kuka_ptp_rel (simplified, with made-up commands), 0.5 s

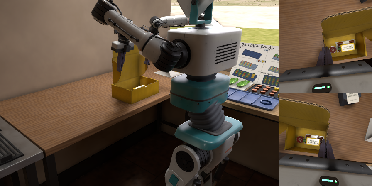R joints 112 33 -105 95 -84 78 57, 535 -140 191, 24 2 -97, 8 -100 0, 2. L joints 124 22 -119 95 -73 68 68, 522 97 192, 25 1 -97, 4 -100 0, 2. Torso joints 386. Base. Camera -531 925 550, 68 -64 -36, -68 -73 0

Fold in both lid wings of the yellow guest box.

R: PTP_REL {A1 1.42, A2 4.29, A3 -4.79, A4 20.60, A5 -20.44, A6 -6.59, A7 27.05}
R: GRIP(0.3)
L: PTP_REL {A1 5.86, A2 -3.16, A3 -6.45, A4 18.41, A5 -19.70, A6 -8.77, A7 32.54}
L: GRIP(0.5)
